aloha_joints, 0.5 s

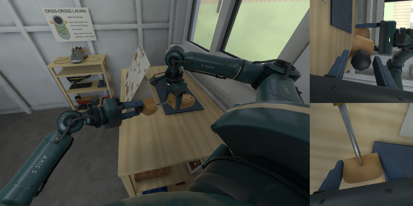R joints 82 80 -76 115 -91 98 -49, 381 -384 885, 0 -5 -100, 99 -11 1, 69. L joints 48 4 -55 92 -92 49 34, 400 -216 929, -11 -97 -22, -29 -18 94, 48. Torso joints 291. Base. Head -39 39. Camera 96 -54 1230, 60 -49 -63, -63 -78 0
[0.837, 0.063, -0.966, 1.598, -1.602, 0.847, 0.588, 0.44, 1.436, 1.389, -1.332, 2.011, -1.593, 1.704, -0.846, 0.63, 0.291, 0.000, 0.000, 0.000, -0.679, 0.682]

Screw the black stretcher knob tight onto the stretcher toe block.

[0.817, 0.049, -0.942, 1.603, -1.630, 0.867, 1.749, 0.44, 1.439, 1.388, -1.330, 2.013, -1.592, 1.709, -0.845, 0.54, 0.291, 0.000, 0.000, 0.000, -0.678, 0.682]
